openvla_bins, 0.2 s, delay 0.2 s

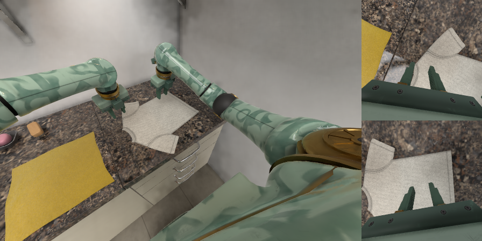R -96 -135 619, -19 51 84, 65 -57 50, 36. L -274 -34 528, -19 51 84, 66 -56 50, 36. Base. Head -31 49. Camera 878, 0 -66 -75

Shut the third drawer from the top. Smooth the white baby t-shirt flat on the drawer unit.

128 128 128 128 128 128 84 128 128 128 128 128 128 83 141 125 126 128 128
